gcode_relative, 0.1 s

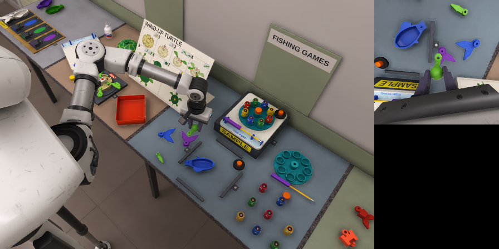R 700 -13 111, 0 1 -100, -41 91 0, 29. Base. Camera 216 -465 1036, 41 42 -81, 73 -68 1

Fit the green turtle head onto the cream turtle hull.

G91 G1 X0.0 Y0.0 Z0.0 A0.0 B0.0 C0.0 S20.4
M100 (base) -1.4 20.1 0.0
